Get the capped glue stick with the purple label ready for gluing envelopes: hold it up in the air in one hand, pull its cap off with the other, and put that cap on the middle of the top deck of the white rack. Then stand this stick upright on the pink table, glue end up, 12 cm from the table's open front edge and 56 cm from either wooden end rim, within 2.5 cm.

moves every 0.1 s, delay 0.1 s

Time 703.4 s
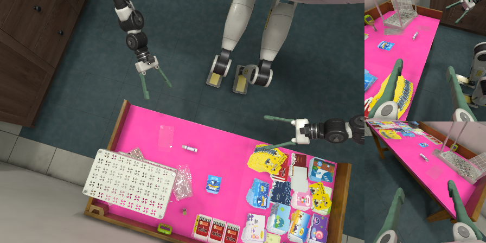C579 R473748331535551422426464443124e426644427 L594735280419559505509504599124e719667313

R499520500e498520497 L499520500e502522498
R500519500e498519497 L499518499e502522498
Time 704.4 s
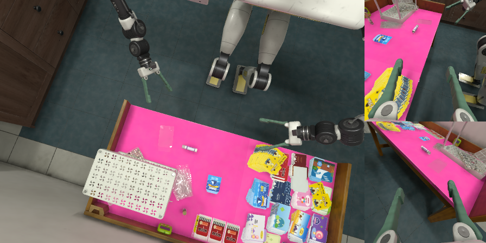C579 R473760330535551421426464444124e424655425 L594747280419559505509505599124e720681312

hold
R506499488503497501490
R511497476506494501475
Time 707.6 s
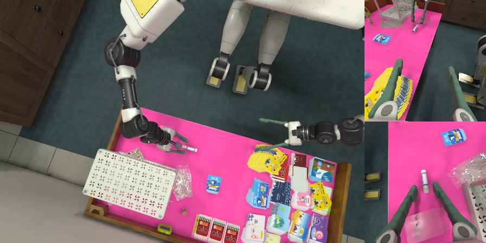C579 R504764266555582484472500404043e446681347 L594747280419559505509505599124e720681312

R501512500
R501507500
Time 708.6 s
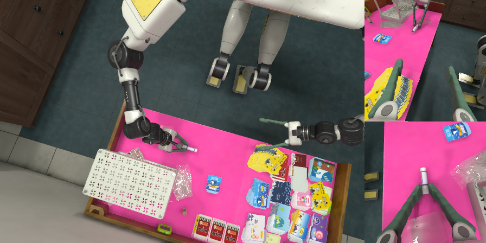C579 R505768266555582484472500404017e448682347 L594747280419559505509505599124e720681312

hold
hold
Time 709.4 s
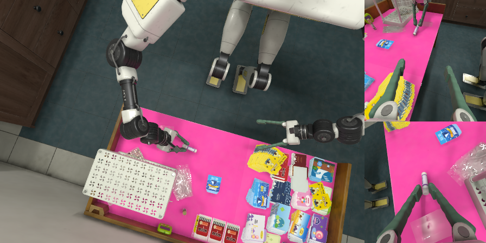C579 R506760266559580485455516412019e446681347 L589744279419559500509513599113e718682311

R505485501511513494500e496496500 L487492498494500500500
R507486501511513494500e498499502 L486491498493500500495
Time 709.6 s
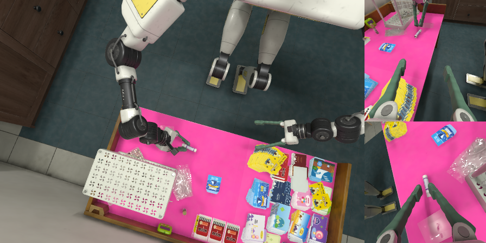C579 R507756267561578485447526419007e445680347 L586742278419559497509518598108e717684310

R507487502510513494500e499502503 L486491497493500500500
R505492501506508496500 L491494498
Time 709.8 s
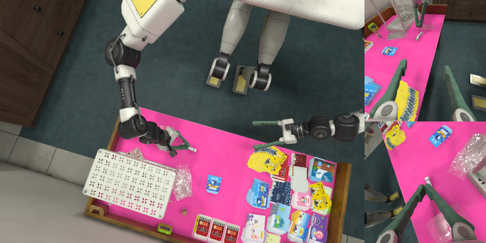C579 R508753267563577485441534427000e445681348 L583740278419558494510523597103e716685310

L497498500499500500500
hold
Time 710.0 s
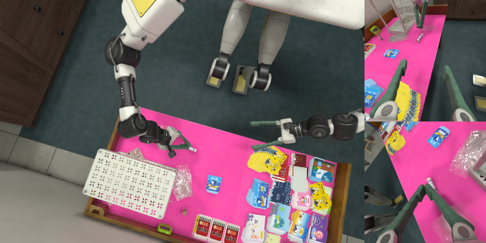C579 R509753267563576485439536429000e445681348 L582740278419559493510524597103e715685310

R500500500500500500512 L500500500
R498501501498498501500
R496503501495495503530
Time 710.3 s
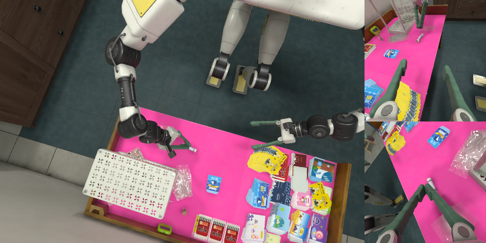C579 R509753267563576485440536429000e445681348 L582740278419558493510524597103e715685310

R494505502492493505500
R493505502490492507538
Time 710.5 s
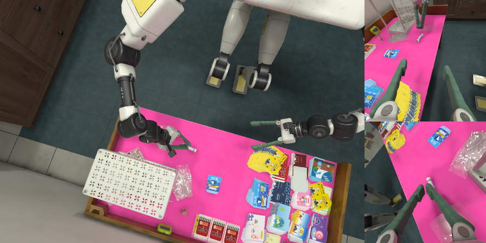C579 R508753267561577484442531425017e444680349 L582740278419558494510524597103e715685310

R492506502489491507500
R492506502489490507512
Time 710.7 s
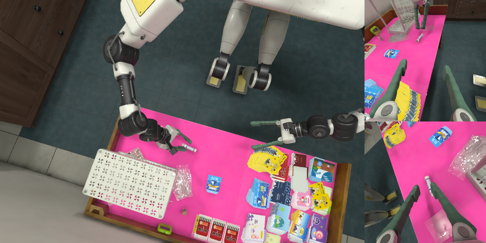C579 R506755268558579482446521419045e443680351 L582740278419558494510524597103e715685310

R493506503490491507500
R493505502491492506500
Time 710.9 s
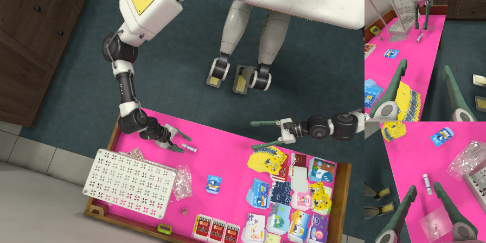C579 R504756268555581479451512413050e441680353 L582740277419558494510524597103e715685310

R495504502494494504500
R496503501496496503500
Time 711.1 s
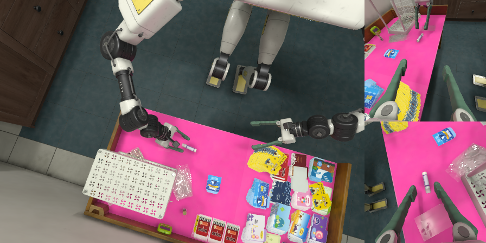C579 R503757269553582478456504410050e440680354 L582740278419558494510524597103e715685310

R497502501497498502500
hold
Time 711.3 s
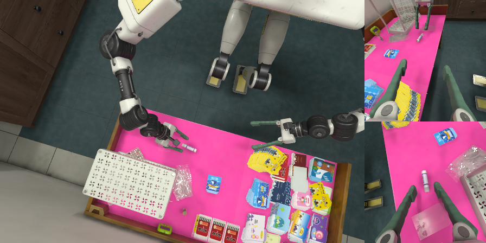C579 R502758269552582477458501409050e440680355 L582740277419558494510524597103e715685310

hold
hold
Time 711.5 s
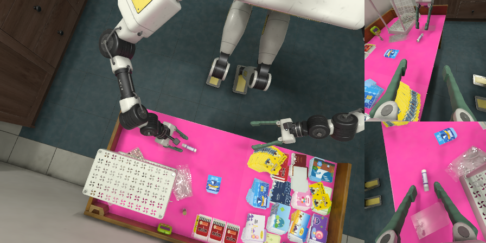C579 R502758269552582476458500409050e440680356 L582740278419558494510524597103e715685310

hold
R503507499500500500497
R506514498500500500494
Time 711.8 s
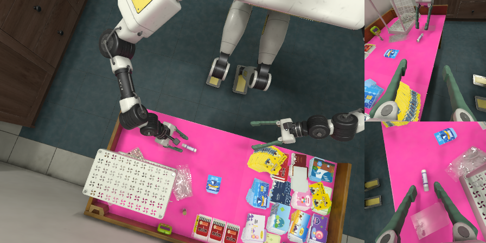C579 R502758269552582476458500409050e440680355 L582740278419558494510524597103e715685310

R506517498
R504517498
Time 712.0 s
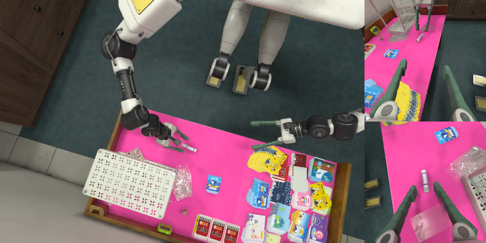C579 R504762268552582476458500409044e442682354 L582740277419558494510524597103e715685310

R503515498
R501512499
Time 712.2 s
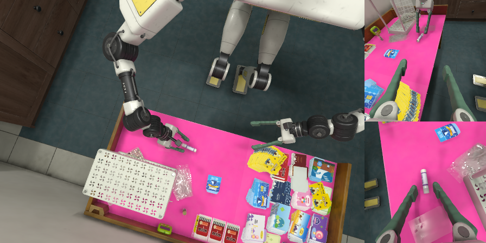C579 R504765268552582476458500409044e443683354 L582740278419558494510524597103e715685310

R500506500
R500502500500500500497
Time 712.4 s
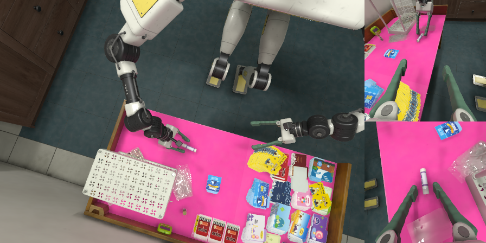C579 R504768268552582476458500409044e444684354 L582740277419558494510524597103e715685310

R500500500
R501499500500500500460
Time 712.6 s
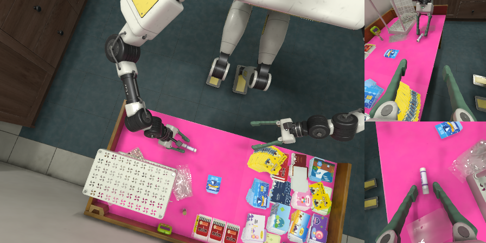C579 R504768268552582476458500409041e444684354 L582740278419558494510524597103e715685310

R500499500500500500460
R500500500
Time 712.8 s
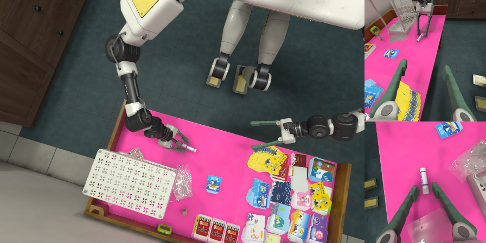C579 R505768268552582476458500409027e444684354 L582740277419558494510524597103e715685310

hold
hold
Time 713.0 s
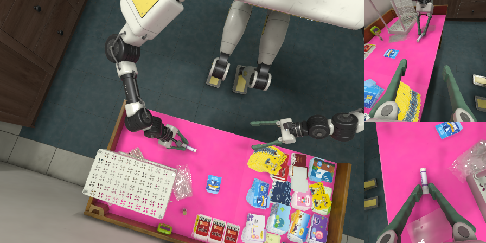C579 R505768268552582476458500409017e444684354 L582740278419558494510524597103e715685310

hold
hold
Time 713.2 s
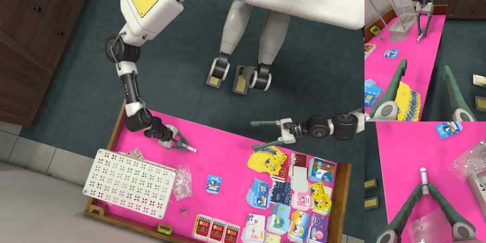C579 R505768268552582476458500409017e444684354 L582740278419558494510524597103e715685310

hold
R500492500502503499500 L497498499499500500460
R500485500505507497500 L494496499497500500460
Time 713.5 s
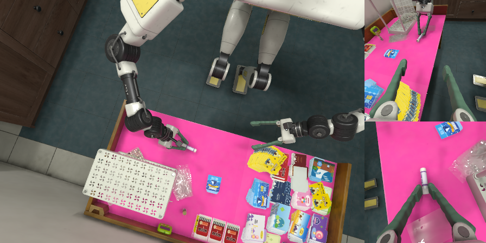C579 R505767268552582477458501409017e444683354 L582740277419558493510524597103e715686310

R501482500507510495500 L493495499496500500460
R502483500509511493500 L492495498496500500460
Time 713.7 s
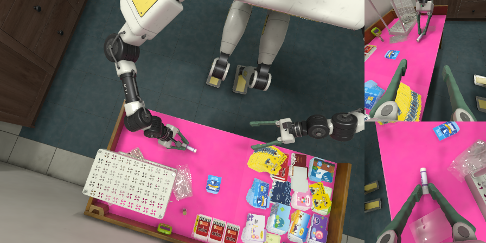C579 R505763268553582477452506413017e443683354 L581739277419558492510527596093e714686309

R503485501511512493500 L491494498496500500463
R505484500511513493500 L490494498495500500500
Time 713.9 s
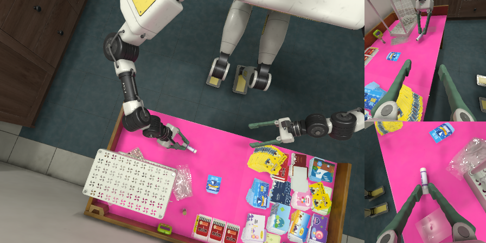C579 R505760268555580477445515418017e443682354 L579738277419558490510530595066e713687309

R507484501511514493500 L490494498495500500500
R507485502511514493500 L489493498495500500500
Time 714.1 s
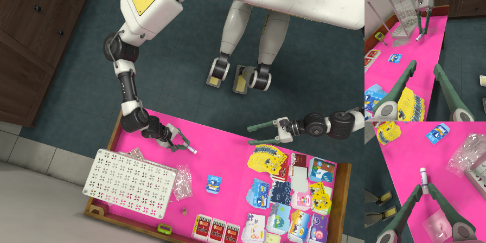C579 R507756268557579478438525426017e443682354 L577736276419558488510533594050e711689309

R508486501511513493500 L488492497494499499500
R509486501510513493500 L487492497493499499500
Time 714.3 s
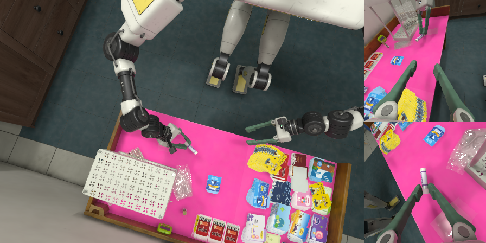C579 R508753269559578479432534436017e443683354 L574735276419557486510537592050e709690308

R510486501510513492500 L487492497493500500500
R510487501511513492500 L487493497493500500500
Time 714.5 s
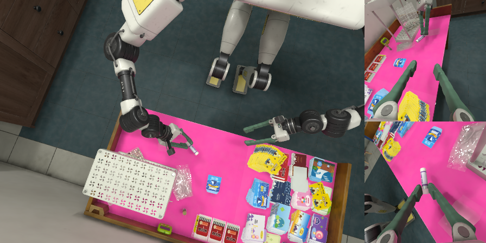C579 R510750269561576479428542446017e443683354 L571733275420557482510542590050e707692308

R510487501511513493500 L486493497494500500500
R511487501511513493500 L486492497494500500500
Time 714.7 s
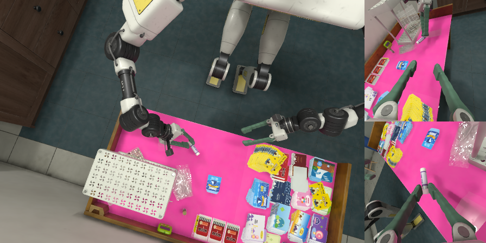C579 R512747269563575479425551457017e444684355 L568731275420556480510546588050e705694307

R512487501510514493500 L486492497493500500500
R512488501510514493500 L486493497493500500500
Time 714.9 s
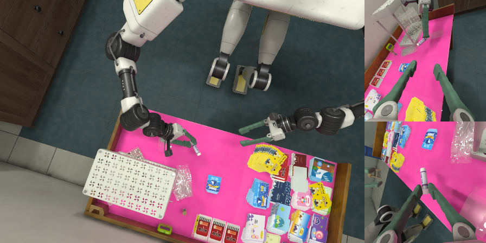C579 R515744269565573478424558470017e444685355 L565730274420555477510551586050e702695307

R512489502511513492500 L486493496493499500500
R512489501511513492500 L486494497494500500500e488507498
